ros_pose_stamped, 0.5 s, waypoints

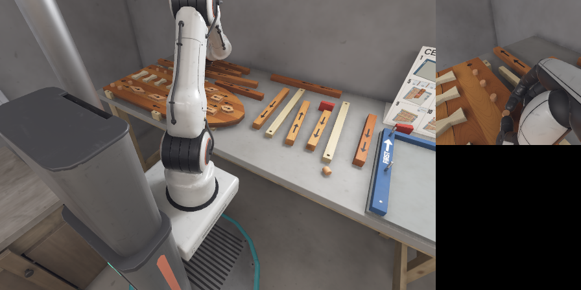R 537 436 908, -41 49 -77, 76 64 0, 1, tips 24 49 155, 26 80 158, 9 63 93, -14 60 83, -31 58 75. Base. Camera -234 -299 1409, 60 41 -69, 55 -83 -1
pose: {position: {x: 0.5369, y: 0.4364, z: 0.9085}, orientation: {x: -0.396, y: -0.854, z: -0.143, w: 0.304}}
gripper: {position: 0.0013}
thumb: {thumb_x: 0.0237, thumb_y: 0.0488, thumb_z: 0.1549}
index: {index_x: 0.0260, index_y: 0.0801, index_z: 0.1576}
middle: {middle_x: 0.0092, middle_y: 0.0627, middle_z: 0.0929}
ring: {ring_x: -0.0140, ring_y: 0.0597, ring_z: 0.0825}
little: {little_x: -0.0307, little_y: 0.0579, little_z: 0.0748}
base: {forward: 0.0000, left: 0.0000, turn_left: 0.000}

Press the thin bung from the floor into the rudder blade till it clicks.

pose: {position: {x: 0.5367, y: 0.4363, z: 0.9038}, orientation: {x: -0.396, y: -0.854, z: -0.143, w: 0.304}}
gripper: {position: 0.0000}
thumb: {thumb_x: 0.0242, thumb_y: 0.0534, thumb_z: 0.1530}
index: {index_x: 0.0266, index_y: 0.0767, index_z: 0.1561}
middle: {middle_x: 0.0092, middle_y: 0.0627, middle_z: 0.0931}
ring: {ring_x: -0.0142, ring_y: 0.0597, ring_z: 0.0825}
little: {little_x: -0.0301, little_y: 0.0579, little_z: 0.0749}
